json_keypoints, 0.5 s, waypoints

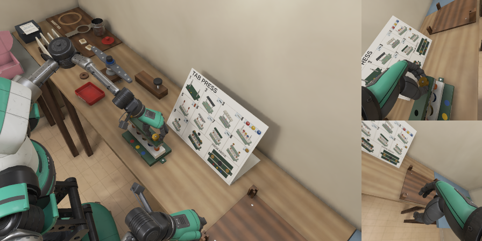R 440 -411 258, 0 0 -100, 100 -1 0, 50, tips 15 14 124, 24 79 126, 7 79 126, -10 40 66, -21 39 59. L 515 14 139, 1 1 -100, -87 50 0, 20, tips 16 -30 124, 25 -66 125, 6 -64 124, -10 -43 56, -22 -42 51. Base. Camera 313 -658 1064, 27 58 -77, 91 -42 0
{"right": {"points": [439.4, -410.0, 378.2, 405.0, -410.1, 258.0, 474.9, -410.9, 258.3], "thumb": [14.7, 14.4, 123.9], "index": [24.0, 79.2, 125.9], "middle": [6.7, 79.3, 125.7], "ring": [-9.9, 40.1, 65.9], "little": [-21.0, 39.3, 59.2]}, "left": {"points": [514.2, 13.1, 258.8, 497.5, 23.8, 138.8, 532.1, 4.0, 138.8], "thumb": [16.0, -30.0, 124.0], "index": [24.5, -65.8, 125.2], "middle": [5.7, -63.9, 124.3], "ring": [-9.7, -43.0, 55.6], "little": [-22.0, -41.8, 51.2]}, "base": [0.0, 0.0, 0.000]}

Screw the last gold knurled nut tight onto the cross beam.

{"right": {"points": [438.8, -410.2, 378.0, 404.6, -410.1, 257.8, 474.5, -410.7, 258.2], "thumb": [14.5, 14.5, 123.9], "index": [24.0, 79.3, 125.9], "ring": [-10.0, 40.1, 65.9], "little": [-21.1, 39.3, 59.0]}, "left": {"points": [514.3, 12.9, 259.2, 506.2, 21.8, 139.2, 522.7, 3.6, 139.3], "thumb": [15.8, -58.0, 113.2], "index": [21.9, -50.6, 120.4], "middle": [5.9, -53.7, 119.8], "ring": [-9.9, -42.7, 55.7], "little": [-21.7, -41.8, 51.2]}, "base": [0.1, 0.1, -0.001]}
